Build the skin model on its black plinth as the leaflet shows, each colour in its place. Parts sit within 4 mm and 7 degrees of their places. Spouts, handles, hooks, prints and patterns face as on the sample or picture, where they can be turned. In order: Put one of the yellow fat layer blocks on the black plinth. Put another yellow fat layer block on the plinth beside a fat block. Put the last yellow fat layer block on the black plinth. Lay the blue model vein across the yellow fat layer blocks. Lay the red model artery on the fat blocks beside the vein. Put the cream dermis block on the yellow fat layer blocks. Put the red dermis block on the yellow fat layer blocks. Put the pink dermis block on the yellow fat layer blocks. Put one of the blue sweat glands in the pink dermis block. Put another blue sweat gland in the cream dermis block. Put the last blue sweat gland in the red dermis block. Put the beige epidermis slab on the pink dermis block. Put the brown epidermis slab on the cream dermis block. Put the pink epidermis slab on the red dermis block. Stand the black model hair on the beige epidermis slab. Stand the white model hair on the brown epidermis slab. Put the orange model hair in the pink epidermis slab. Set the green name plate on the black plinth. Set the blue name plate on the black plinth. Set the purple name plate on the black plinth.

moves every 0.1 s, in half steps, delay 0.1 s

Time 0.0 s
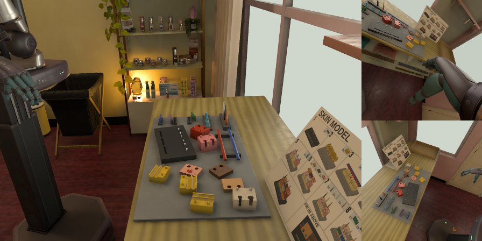C525 R377573455500600500597500474096t515488623i521606624m504606625r487607622l472604602e327465522

hold
B501498501
R498500501 B505493503
R500500500 B511485507
B517476511
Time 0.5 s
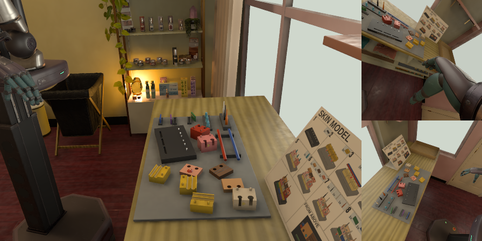C525 R378573453500600500597500475096t515488623i521606624m504606625r487607622l472604602e328465519

B523469514
B528463516
B531458519
B534454521
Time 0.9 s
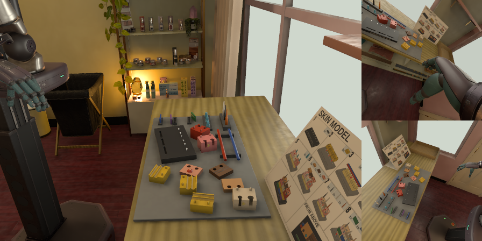C525 R391573438500600500598500479096t515488623i521606624m504606625r487607622l472604602e337465502

B538450523
B540447524
B542445525
B542444526
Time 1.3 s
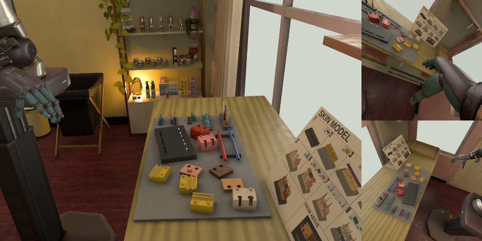C525 R409573417500600500599500487096t515488623i521606624m504606625r487607622l472604602e351465477

B542444526
B541445525
B539448524
B537451522
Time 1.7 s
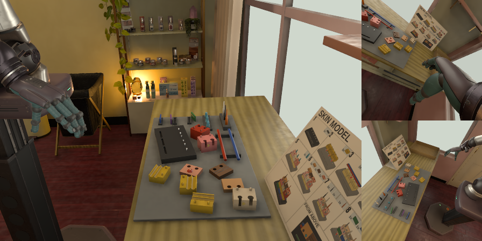C525 R428573399500600500600500493096t515488623i521606624m504606625r487607622l472604602e364465458

B533456520
B529461518
B525466516
B520472512
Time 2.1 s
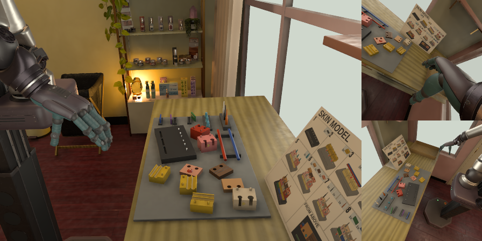C525 R448573383500600500600500500096t515488623i521606624m504606625r487607622l472604602e382465436

B515480509
B509488506
hold
hold
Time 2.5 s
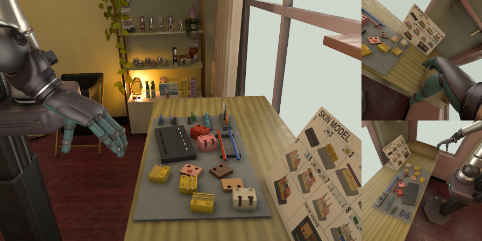C525 R454573379500600500600500502096t515488623i521606624m504606625r487607622l472604602e387465430

hold
hold
hold
hold
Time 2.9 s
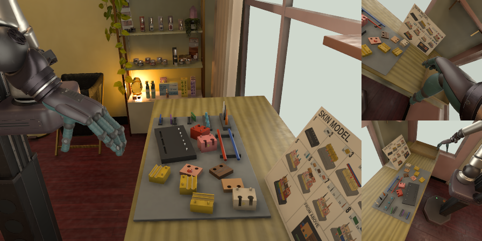C525 R453573379500600500600500501096t515488623i521606624m504606625r487607622l472604602e387465430

hold
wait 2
Ri501500500r500492501l500499501
Ri502500500m501500500r500462496l502480507
Rm502500500r502437471l505448498
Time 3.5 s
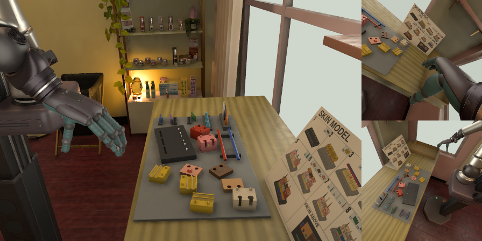C525 R453573379500600500600500501096t515488623i522605624m504606625r487593623l472599605e387465430

Ri502500500m502500500r502446450l507437471
Rr502473451l505458452
Rr501495473l502486464
Rl500500482
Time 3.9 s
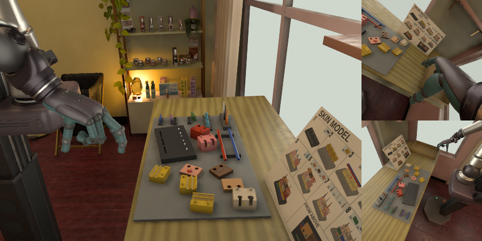C525 R453573379500600500600500501096t515488623i524605624m506606625r490540569l478538566e387465430

Rr500501497l500501496
R498498501t500511501i500485501m500488500l501501496
R498494501t500512501
R498496501t500513501i500487500m500488500
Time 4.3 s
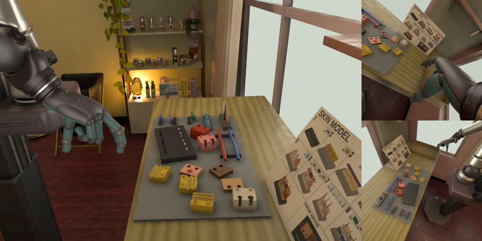C525 R453573379500600500600500502090t515494624i524596626m506600625r490540566l479539560e387465430

R500506500t500512500i500497500m500489500
R501524504t500506500i500495500m500495500
R503544510t500505500m500495500
R507560525500504500500t500503500i500498500m500499500
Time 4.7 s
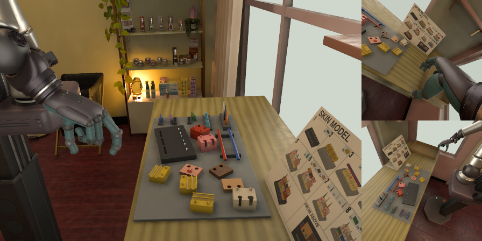C525 R453576380500600500600500501066t515506624i524586625m506588625r490541566l479539560e387465428

R514568544500506500500t500511500i500496500m500494499r500500498l500500498
R523572571500510500500t500503500i500498500m500498500r501500500l500500499
R531572593500512500500t500498500i500500499l500500501
R532568605500514500500t500495500i500502500r500500501l500500501
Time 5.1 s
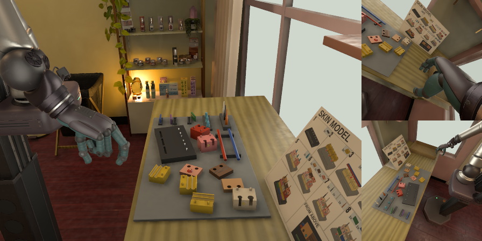C525 R457587388500600500600500497058t515511625i524584625m506585625r490540566l479539559e387467423

R529560602498514501500
R525556595500514500500
R522552591501512502500
R522550593501512502500e425626340
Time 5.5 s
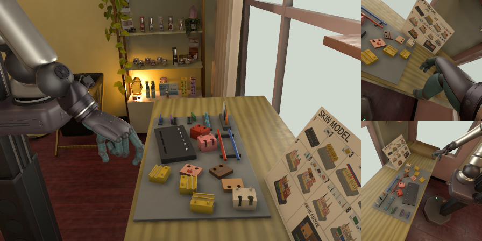C525 R462597404500600500599500490062t515508625i524586625m506585625r490540566l478539560e382474411

R527548594500512500500e456646340
R535550602498514499500e509658351
R542558613497516497500
R545564623497518497500
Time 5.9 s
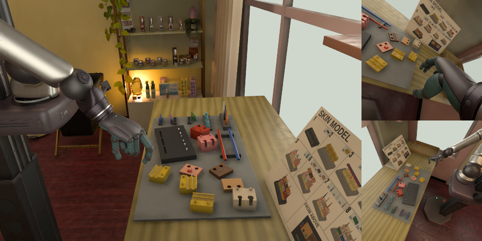C525 R466605420499600500599501483062t515508625i524586625m506585625r490540566l478539560e380497387

R544568627499518498500e666652430
R542570628499518498500e688644461
R539572624499518498500e694638491
R531572610498516499500e680624515
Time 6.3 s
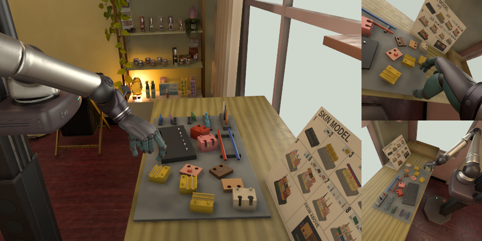C525 R472615437500600501597501474062t515508625i524586625m506585625r490540566l478539560e399515378

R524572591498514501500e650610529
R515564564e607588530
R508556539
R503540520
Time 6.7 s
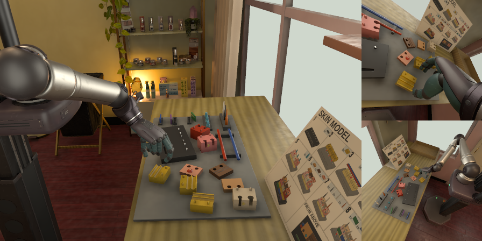C525 R477627451499600500595500467062t515508625i524586625m506585625r490540566l478539560e427536382

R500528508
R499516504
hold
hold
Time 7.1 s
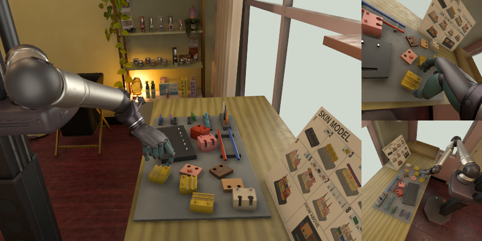C525 R477631453499600500595500467062t515508625i524586625m506585625r490540566l478539560e429539383

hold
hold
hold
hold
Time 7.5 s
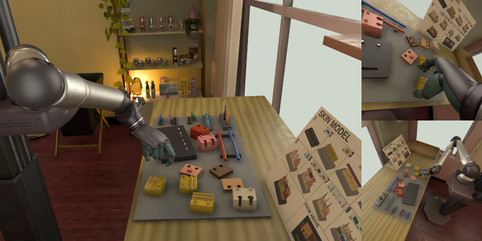C525 R477631453499600500595500467062t515508625i524586625m506585625r490540566l478539560e429539383

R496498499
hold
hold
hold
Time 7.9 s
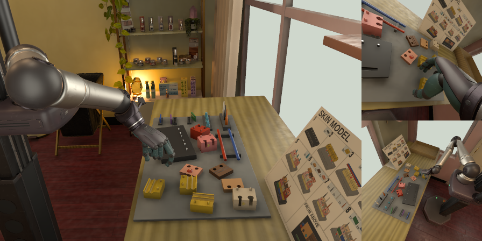C525 R477631452499600500595500467062t515508625i524586625m506585625r490540566l478539560e429539383

R496492491499498498500
R494486477499494498500
R491484451500488500500e433458472
R488490429502482499500e405450467
R486500415500480500500e394450466
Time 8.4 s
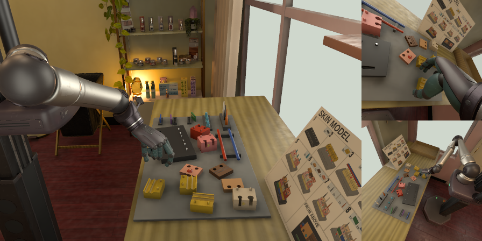C525 R476629449500600500595500470062t515508625i524586625m506585625r490540566l478539560e425536381

R485510417500480500500e399460471
R487522435500484500500e429482481
R491532457e457508486
R496532478
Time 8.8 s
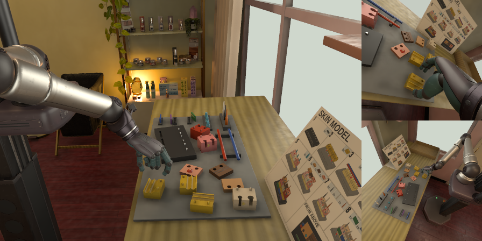C525 R474630437500600500598500480062t515508625i524586625m506585625r490540566l478539560e410529376

R497526490
R498516499
R498508501
hold
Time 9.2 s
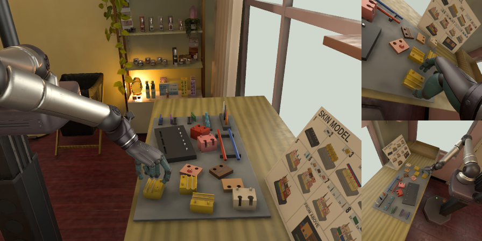C525 R474635434500600500598500482062t515508625i524586625m506585625r490540566l478539560e408533375

hold
hold
hold
R501508502
R501518504
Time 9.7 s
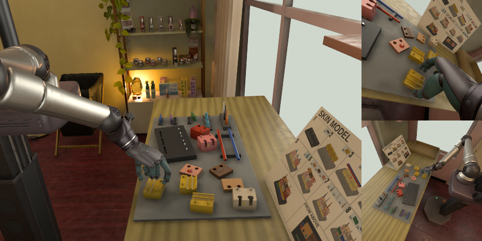C525 R474635434500600500598500482062t515508625i524586625m506585625r490540566l478539560e408533375

R501532504
R501542504t500505500i500495500m500495500e505550495
R501540502e500548494
R498532501i500495500m500495500e501534496
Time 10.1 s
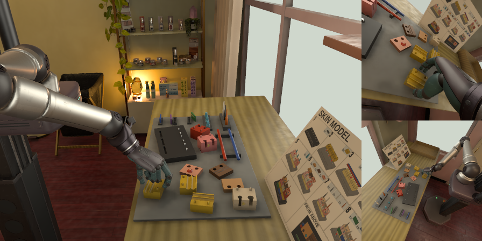C525 R475641434500600500598500482056t515511625i524582625m506582625r490540566l478539560e409539374

R498518501t500504500i500495500m500495500e499522498
Rt500504500i500495500m500495500e497510497
Rt500499500i500495500m501500500
Rt500506499i500498499m500498499
